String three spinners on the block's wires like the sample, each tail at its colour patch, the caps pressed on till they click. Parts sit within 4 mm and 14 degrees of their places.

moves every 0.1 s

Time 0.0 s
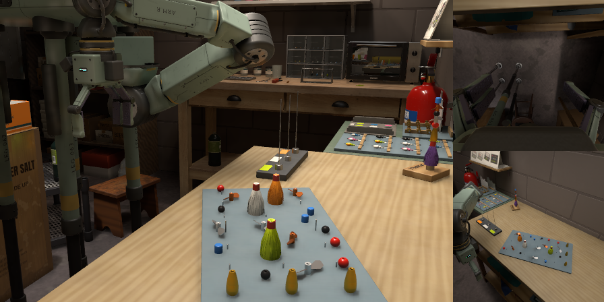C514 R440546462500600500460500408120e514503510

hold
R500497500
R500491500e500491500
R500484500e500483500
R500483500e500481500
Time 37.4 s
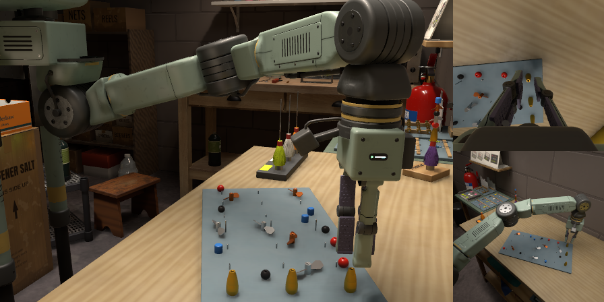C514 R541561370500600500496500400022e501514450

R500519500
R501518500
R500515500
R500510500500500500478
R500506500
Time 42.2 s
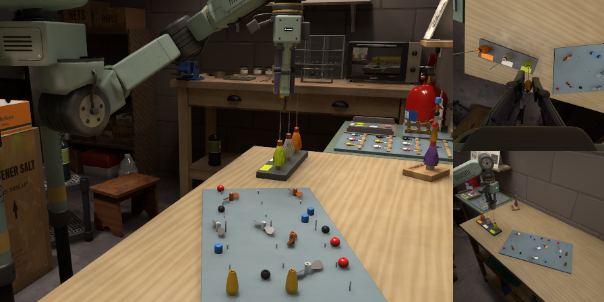C514 R532528492500600500496500400014e471503548

R500512500e497503504
R500519500
R500526500
R500529500
R500530500
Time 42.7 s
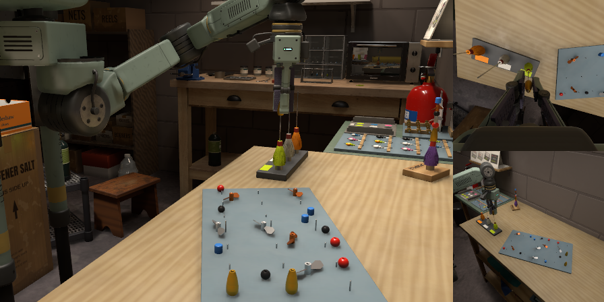C514 R532539492500600500496500400014e471508551

R500529500e495506506
R500526500e491497505
R500521500e493498504
R500515500499500499510e496502503
R500508500499500500508e498502502
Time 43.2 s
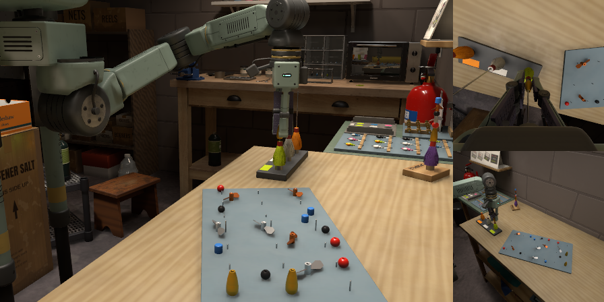C514 R532551492500600500496500400014e468509553

R500502500500500500500e500502501
R500499500e501500500
hold
hold
hold
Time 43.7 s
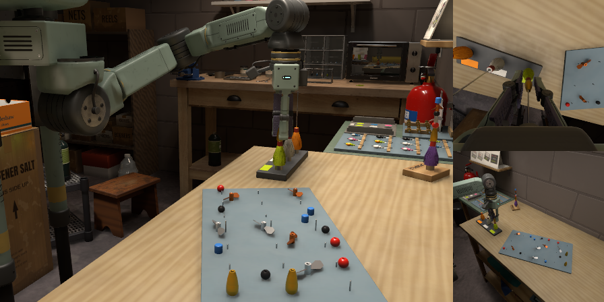C514 R532552492500600500496500400022e468509553

R500490500
R500478500
R500464500
R500455500
R500456500
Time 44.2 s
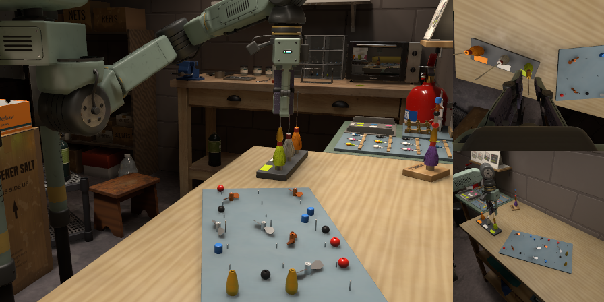C514 R532536492500600500496500400022e468504551

R499462498
R497478487
R495490474
R491499459e511489484
R489504450e514489480
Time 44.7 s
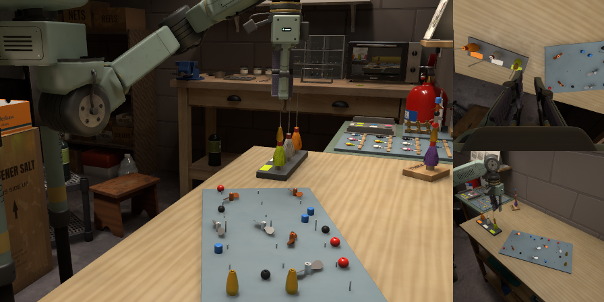C514 R529528480500600500496500400022e471497544

R488507446e517491478
R488508446e520495476
R488508446e527505475
R488509446e529507472
R488510445
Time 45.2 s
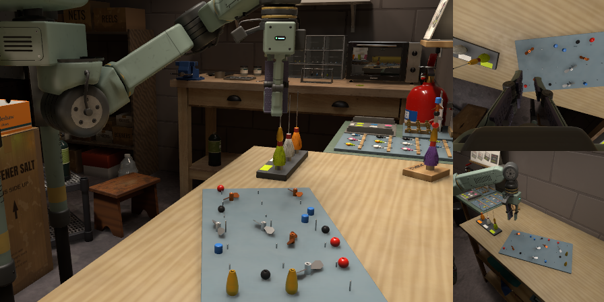C514 R523532452500600500496500400022e483496531

R488510446
R488510447e526508464
R488511447e526511462
R489513446
R488513446
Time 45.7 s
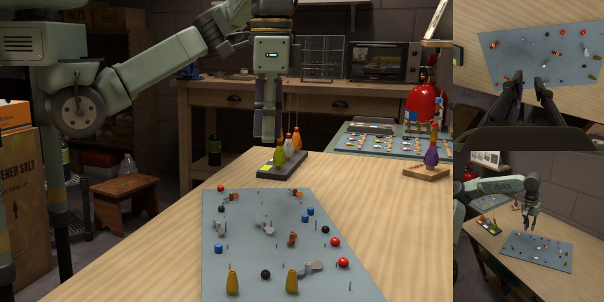C514 R518537426500600500496500400022e496497511

R488512447
R489513448e517513455
R489514447e516517452
R488516447
R488516448
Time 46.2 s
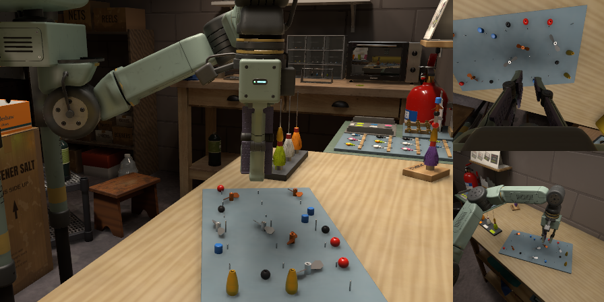C514 R511545396500600500496500400022e503502487

R488517448
R490519449
R490521451
R491522457
R493522467
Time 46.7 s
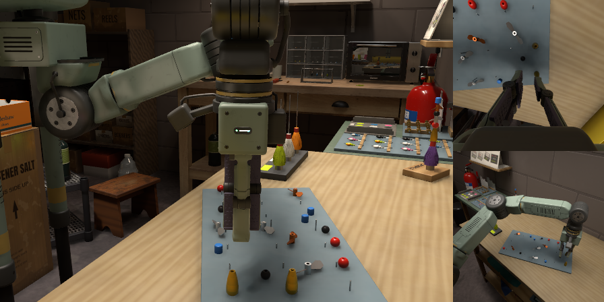C514 R505556372500600501496501400022e503507462

R497518481
R499514492
R501508498
hold
hold
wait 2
